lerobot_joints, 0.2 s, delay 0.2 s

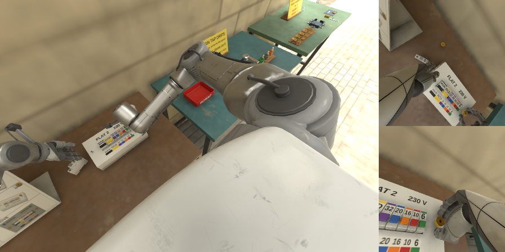R joints 62 38 -99 99 24 -74 119, 634 -129 80, 0 -1 -100, 94 -35 0, 32, tips 15 27 134, 26 75 135, 6 75 135, -11 43 71. L joints 30 34 -25 93 -124 77 -61, 617 84 194, 15 -88 -45, -27 -48 84, 40, tips 30 -104 101, 29 -155 104, 5 -166 111, -19 -156 105. Torso joints 935. Base. Head -43 58. Camera 104 -47 759, 38 -36 -85, -69 -73 0
{"right_j1.pos": 61.6, "right_j2.pos": 37.8, "right_j3.pos": -99.5, "right_j4.pos": 98.9, "right_j5.pos": 24.2, "right_j6.pos": -74.0, "right_j7.pos": 119.4, "right_grip.pos": 30, "right_thumb_x.pos": 14.7, "right_thumb_y.pos": 27.0, "right_thumb_z.pos": 133.8, "right_index_x.pos": 25.7, "right_index_y.pos": 74.8, "right_index_z.pos": 135.3, "right_middle_x.pos": 6.4, "right_middle_y.pos": 74.8, "right_middle_z.pos": 135.1, "right_ring_x.pos": -10.9, "right_ring_y.pos": 43.4, "right_ring_z.pos": 71.1, "left_j1.pos": 29.9, "left_j2.pos": 33.6, "left_j3.pos": -25.3, "left_j4.pos": 93.0, "left_j5.pos": -124.3, "left_j6.pos": 76.6, "left_j7.pos": -61.3, "left_grip.pos": 38, "left_thumb_x.pos": 30.4, "left_thumb_y.pos": -104.3, "left_thumb_z.pos": 101.4, "left_index_x.pos": 29.1, "left_index_y.pos": -155.1, "left_index_z.pos": 104.3, "left_middle_x.pos": 4.9, "left_middle_y.pos": -165.5, "left_middle_z.pos": 110.6, "left_ring_x.pos": -18.9, "left_ring_y.pos": -156.3, "left_ring_z.pos": 105.4, "t1.pos": 934.8, "forward.pos": 0.0, "left.pos": 0.0, "turn_left.pos": 0.0, "pan.pos": -43.3, "tilt.pos": 58.3}

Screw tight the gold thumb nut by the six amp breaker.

{"right_j1.pos": 65.6, "right_j2.pos": 46.6, "right_j3.pos": -108.4, "right_j4.pos": 96.9, "right_j5.pos": 12.6, "right_j6.pos": -34.3, "right_j7.pos": 92.9, "right_grip.pos": 30, "right_thumb_x.pos": 14.6, "right_thumb_y.pos": 27.6, "right_thumb_z.pos": 133.7, "right_index_x.pos": 26.0, "right_index_y.pos": 75.5, "right_index_z.pos": 134.7, "right_middle_x.pos": 6.4, "right_middle_y.pos": 74.3, "right_middle_z.pos": 135.1, "right_ring_x.pos": -10.9, "right_ring_y.pos": 43.7, "right_ring_z.pos": 70.9, "left_j1.pos": 30.0, "left_j2.pos": 33.6, "left_j3.pos": -25.3, "left_j4.pos": 93.0, "left_j5.pos": -124.3, "left_j6.pos": 76.6, "left_j7.pos": -61.2, "left_grip.pos": 38, "left_thumb_x.pos": 30.7, "left_thumb_y.pos": -103.9, "left_thumb_z.pos": 101.2, "left_index_x.pos": 29.2, "left_index_y.pos": -155.2, "left_index_z.pos": 104.3, "left_middle_x.pos": 4.9, "left_middle_y.pos": -164.9, "left_middle_z.pos": 111.2, "left_ring_x.pos": -18.9, "left_ring_y.pos": -156.4, "left_ring_z.pos": 105.3, "t1.pos": 934.2, "forward.pos": -0.1, "left.pos": 0.0, "turn_left.pos": 0.0, "pan.pos": -43.3, "tilt.pos": 58.3}
